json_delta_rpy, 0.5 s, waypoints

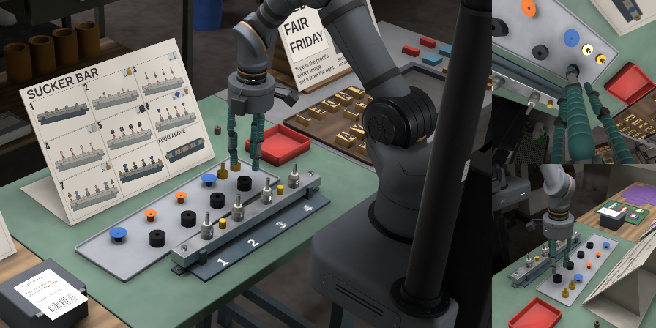R 546 -123 83, -1 0 -100, 98 -21 -1, 45. Camera -469 1064 1046, 55 -64 -53, -74 -67 5

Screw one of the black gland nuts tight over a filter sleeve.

{"arm": {"position": {"x": 3.2, "y": 1.4, "z": -58.1}, "rotation": {"roll": 0.1, "pitch": -0.3, "yaw": 2.6}}}
